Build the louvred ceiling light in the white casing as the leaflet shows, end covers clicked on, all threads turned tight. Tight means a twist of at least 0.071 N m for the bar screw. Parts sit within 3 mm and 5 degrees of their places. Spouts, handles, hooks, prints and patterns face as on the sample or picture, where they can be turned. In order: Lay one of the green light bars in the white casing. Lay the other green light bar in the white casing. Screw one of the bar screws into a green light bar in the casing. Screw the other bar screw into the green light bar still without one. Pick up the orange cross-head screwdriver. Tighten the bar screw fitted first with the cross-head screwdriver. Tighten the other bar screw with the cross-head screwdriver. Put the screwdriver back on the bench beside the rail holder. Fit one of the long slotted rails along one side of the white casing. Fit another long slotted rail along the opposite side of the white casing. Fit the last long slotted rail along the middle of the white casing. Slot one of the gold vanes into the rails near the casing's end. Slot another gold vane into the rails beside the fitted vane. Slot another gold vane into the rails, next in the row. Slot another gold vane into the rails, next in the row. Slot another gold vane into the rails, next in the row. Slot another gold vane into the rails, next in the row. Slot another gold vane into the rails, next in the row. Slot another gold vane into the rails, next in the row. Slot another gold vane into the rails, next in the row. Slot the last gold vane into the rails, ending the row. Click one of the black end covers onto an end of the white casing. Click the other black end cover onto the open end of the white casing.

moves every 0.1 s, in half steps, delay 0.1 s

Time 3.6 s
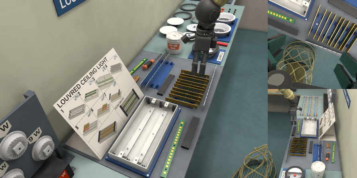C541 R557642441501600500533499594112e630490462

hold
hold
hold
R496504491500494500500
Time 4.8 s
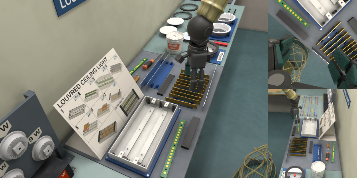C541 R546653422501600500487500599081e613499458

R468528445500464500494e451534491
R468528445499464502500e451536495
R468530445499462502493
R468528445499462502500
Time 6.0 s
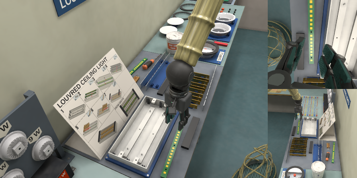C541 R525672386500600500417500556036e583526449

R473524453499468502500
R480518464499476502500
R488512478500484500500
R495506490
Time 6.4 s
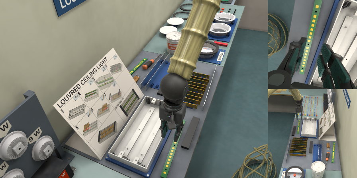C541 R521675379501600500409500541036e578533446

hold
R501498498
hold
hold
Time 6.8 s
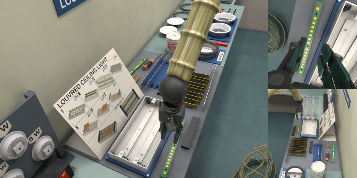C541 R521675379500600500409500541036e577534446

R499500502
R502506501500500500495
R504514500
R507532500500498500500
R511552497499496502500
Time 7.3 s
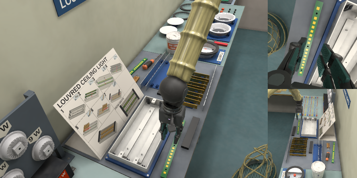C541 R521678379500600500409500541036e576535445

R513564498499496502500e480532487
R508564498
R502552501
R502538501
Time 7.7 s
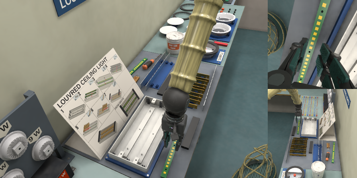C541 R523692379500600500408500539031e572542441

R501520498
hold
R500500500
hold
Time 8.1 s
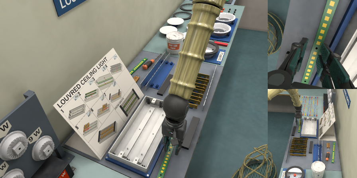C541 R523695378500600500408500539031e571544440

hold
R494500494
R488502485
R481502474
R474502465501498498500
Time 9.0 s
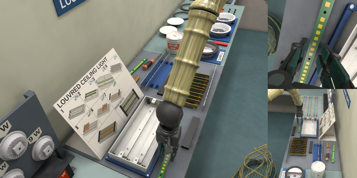C541 R517695371501600500408501539031e568549436

hold
R501500498
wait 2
R500506500e495510511
R500514500e491520515
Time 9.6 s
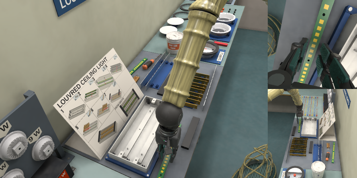C541 R517696370500600500408500538031e568550436

R499520502e489524514
R499522502e490524513
R502520501e492518505
R500516500e496510500
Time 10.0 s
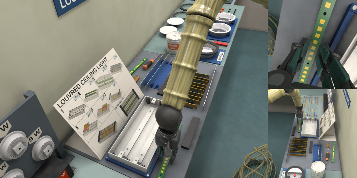C541 R517700371501600500408500538031e566555439

R501510498e497506498
Re498506499
hold
hold
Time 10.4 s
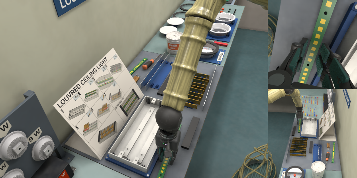C541 R517700371500600500408500538031e566555439

R501506498
R501502498500500500490
R501502498500500500490
R501500498500500500472
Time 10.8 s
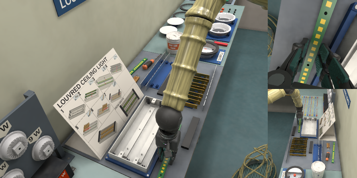C541 R517700370500600500408500538022e566555439

hold
R500500500
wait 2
R500488500
R500472500
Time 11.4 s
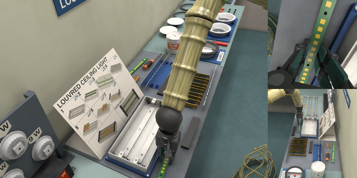C541 R517700370500600500408501538021e566554439

R500448500
R499432502
R489430514500502500500
R473442528500504500500e513478539
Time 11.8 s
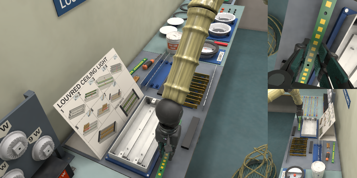C541 R517689371500600500408500538021e570546442

R452466548500504500500e501502548
R438488562500504500500e494520548
R432500568500506500500
R431502570500506500500
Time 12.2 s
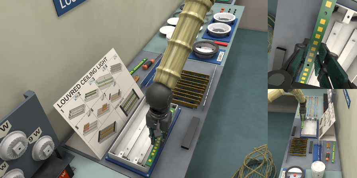C541 R504683384500600500409501542021e569549453

R434500568502506501500
R443504561502506501500
R464512539
R483520516e493522512
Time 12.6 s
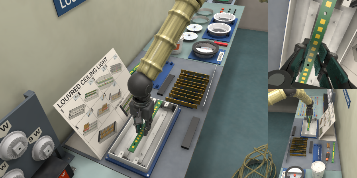C541 R492683396501600500411501546021e568555459

R495512504e495512504
R500504500
hold
hold
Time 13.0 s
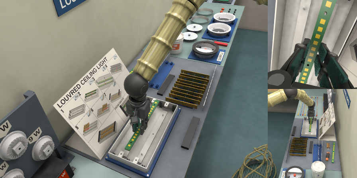C541 R491686397500600500411500546021e567556459

hold
hold
R499498497
hold
R501498498
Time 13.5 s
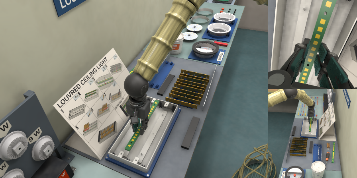C541 R491686397500600500411500546021e567556459

hold
hold
hold
R501512498
R499524497500498500500
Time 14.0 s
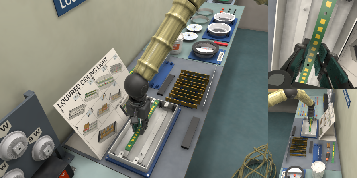C541 R492687396500600500411500545021e567557459

R496534500
R488536504
R479528511
R474516512
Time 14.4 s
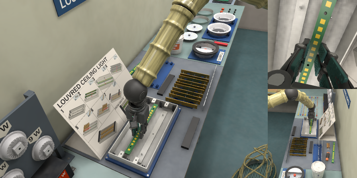C541 R488694398500600500411500545021e564563458

R480510509
R493516503
R500518500
R501514498
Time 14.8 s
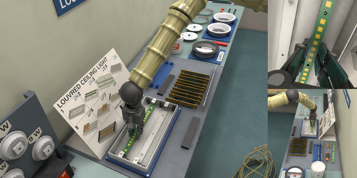C541 R486697399500600500410500545021e563566458

R500506500
R500504500
hold
hold
R500504500500500500510
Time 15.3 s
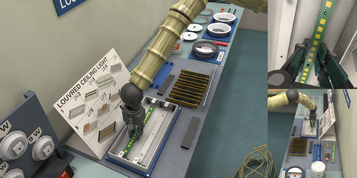C541 R486698399500600500411500545021e563567457

hold
hold
hold
R502490501
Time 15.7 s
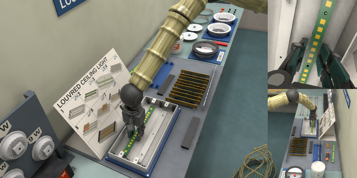C541 R486698399500600500410500545032e563567457

R500478500e504492509
R500458500
R502434501
R511432521
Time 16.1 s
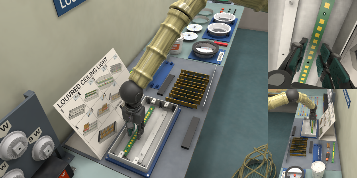C541 R486690399500600500410500545032e565562459

R522454556500502500500
R531480583e529466567
R535494595498504499500e531474576
R537498596e533476572
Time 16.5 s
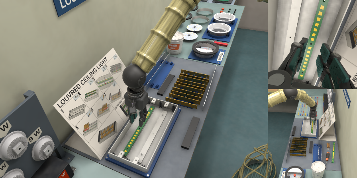C541 R491683412500600500411500546032e571553472

R538498594501504498500e535478569
R539500597e535482569
R539500600500504500500e538482571
R539500600e540482568
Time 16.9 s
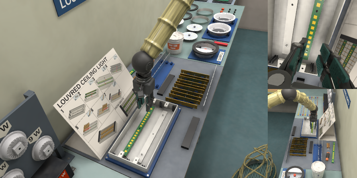C541 R500683436500600500413500549032e580548487

R539500597501504498500e542488566
R531500597
R522500601500504500500
R508500601500504500500
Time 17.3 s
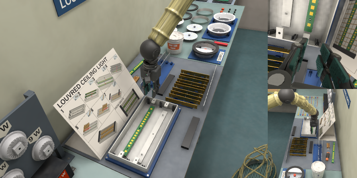C541 R507683458500600499414500551032e589546502

R485500599501504498500
R466500597501504498504e514532546
R453502591e506540539
R449500590500502500500e500542531
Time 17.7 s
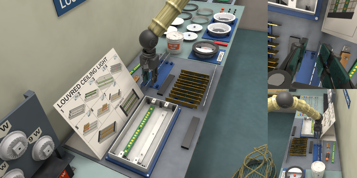C541 R501683479500600499415501553036e592552512

R447500589502504501495e495542523
R443498587502504501500
R443500587502504501500
R446500587502504501505
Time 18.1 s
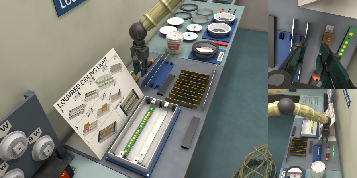C541 R491683496501600499416501555030e591562516

R451500583
R459498566502502501500
R472498546
R482498522501502503500
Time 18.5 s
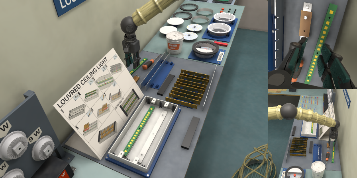C541 R480683514501600500418501557036e588570517

hold
R498500499
hold
hold
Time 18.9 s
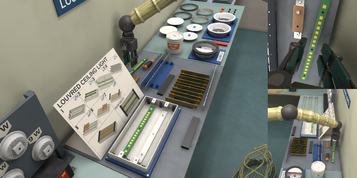C541 R479684515500600500418500557036e588571517

R498510499500498500495
R496524500500496500500e493524503
R494542501
R495556504500498500500
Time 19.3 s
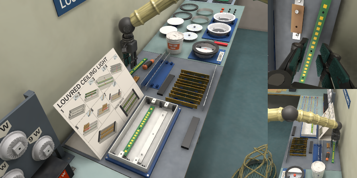C541 R479690515500600499417500556031e586575517

R496560502
R498552499
R501536498
R501522498
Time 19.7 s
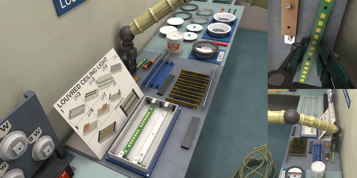C541 R478701515500600499417501555031e584582516

hold
R498504499500498500490
R499504497500498500469
R499504497
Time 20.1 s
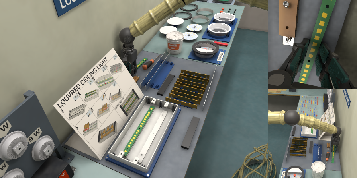C541 R478701515500600500416500555021e583583515

hold
R499502497
R499488497
R499468497
R500438500e514468508
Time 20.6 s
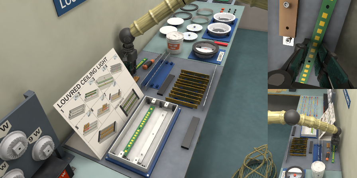C541 R478699515500600500416500554021e584581515

R507420500
R533426492
R562448480
R586472471500498500500e557430533
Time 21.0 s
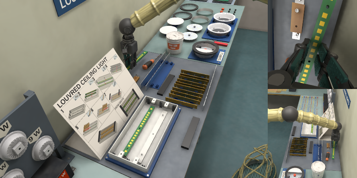C541 R485684513500600500416500554021e591567519

R601490466e559438534
R605500459499496497500e556444528
R599500451e546450517
R575500429499498497500
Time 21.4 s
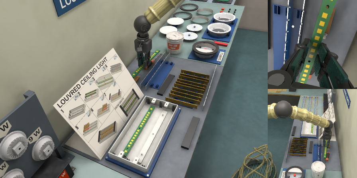C541 R504683506499600500415499553021e603554525

R545500408499496497500
R513500392
R491500389e459486449
R483498388500498500500e457492445
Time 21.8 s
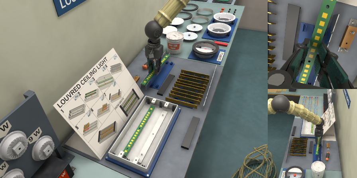C541 R511683486500600500414500551021e599548516

R483500391500496500500e456494442
R483500388e456494438
R481498390500498500500e457494436
R483498388500496500500e458498434
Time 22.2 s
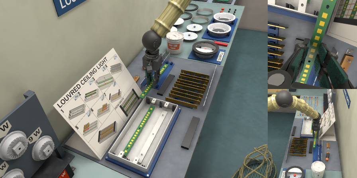C541 R508683462500600500413500550021e589547503

R481498390
R481500390
R481498390499498502500
R483498391499496502500e466508434
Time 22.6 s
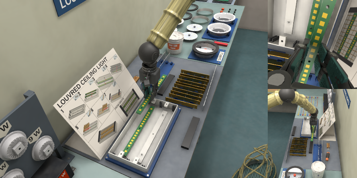C541 R503683435500600500412500548021e580546486

R483498391e467512435
R482500392500498500500e466514429
R480500391500498500500
R483500395
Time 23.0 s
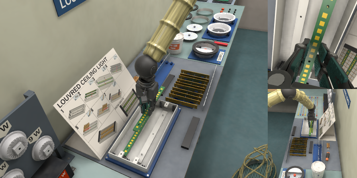C541 R500682414500600500411500546021e573549471

R485502406499498502500
R490512437
R495520466500498500500
R498514487
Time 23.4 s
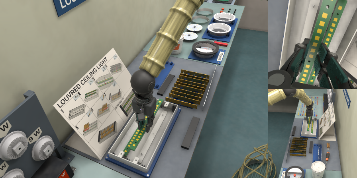C541 R497685396500600500411500545021e569553459

hold
hold
hold
hold
